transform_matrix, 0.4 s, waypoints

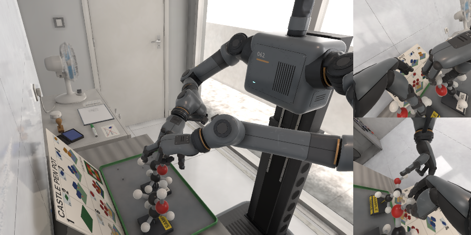R 561 -16 1012, 51 12 -85, 58 68 44, 18, tips 17 31 123, 25 64 124, 6 65 124, -14 43 56. L 597 52 1047, 16 -33 -93, -82 48 -31, 94, tips 17 9 123, 28 -100 125, 6 -102 125, -13 -40 67. Base. Camera 838 536 1481, -44 -76 -47, -87 49 2
right matrix: -0.635 0.581 0.508 0.561 0.720 0.683 0.119 -0.016 -0.278 0.442 -0.853 1.012; gripper: 0.018; thumb: 0.017 0.031 0.123; index: 0.025 0.064 0.124; middle: 0.006 0.065 0.124; ring: -0.014 0.043 0.056
left matrix: -0.546 -0.822 0.160 0.597 -0.815 0.478 -0.328 0.052 0.194 -0.309 -0.931 1.047; gripper: 0.094; thumb: 0.017 0.009 0.123; index: 0.028 -0.100 0.125; middle: 0.006 -0.102 0.125; ring: -0.013 -0.040 0.067
base: 0.000 0.000 0.000

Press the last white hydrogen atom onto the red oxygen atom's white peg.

right matrix: -0.638 0.585 0.501 0.562 0.718 0.686 0.113 -0.018 -0.277 0.432 -0.858 0.990; gripper: 0.003; thumb: 0.024 0.076 0.097; index: 0.023 0.038 0.113; middle: 0.006 0.040 0.111; ring: -0.013 0.043 0.056
left matrix: -0.546 -0.822 0.159 0.597 -0.815 0.478 -0.328 0.052 0.194 -0.309 -0.931 1.048; thumb: 0.017 0.009 0.124; index: 0.029 -0.102 0.125; middle: 0.006 -0.103 0.125
base: 0.000 0.000 0.001
